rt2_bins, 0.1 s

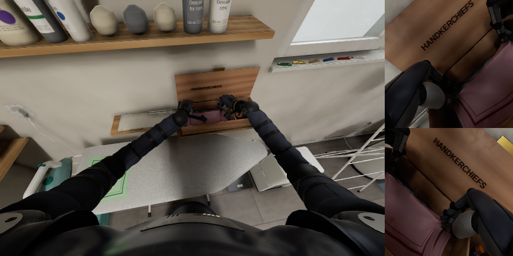R 671 -163 1046, 35 19 -92, 81 43 40, 0, tips 15 36 124, 24 48 125, 6 45 124, -10 43 56, -22 42 51. L 639 14 1045, 38 -6 -92, -91 13 -39, 0, tips 15 -36 125, 23 -48 125, 6 -47 126, -10 -43 56, -22 -42 51. Base. Head 0 54. Camera 123 0 1602, 58 0 -81, 0 -100 0

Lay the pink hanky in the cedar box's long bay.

0 131 128 125 128 127 128 254 128 128 128 128 128 128 128 128 128 128 128 128 128 128 128 131 129 125 128 127 128 255 128 128 128 128 128 128 128 128 128 128 128 128 128 128 128 128 128 128 128 128
